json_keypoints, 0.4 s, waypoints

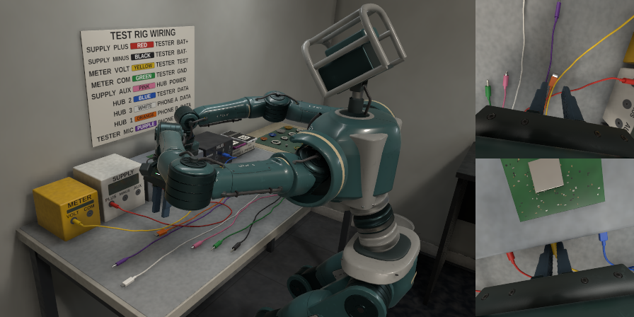R 517 168 60, 17 0 -98, -1 -100 0, 9. L 384 374 73, 1 17 -99, 100 -4 0, 27. Base. Camera -304 1012 611, 53 -76 -38, -81 -59 4
{"right": {"points": [496.2, 167.6, 177.7, 517.3, 182.3, 59.6, 517.0, 153.0, 59.5]}, "left": {"points": [382.9, 353.2, 191.6, 407.4, 372.6, 73.4, 360.6, 374.6, 73.3]}, "base": [0.0, 0.0, 0.000]}

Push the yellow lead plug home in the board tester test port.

{"right": {"points": [501.8, 166.7, 177.9, 522.7, 177.1, 59.8, 522.7, 156.8, 59.7]}, "left": {"points": [382.8, 353.3, 191.5, 407.4, 372.7, 73.3, 360.6, 374.7, 73.2]}}
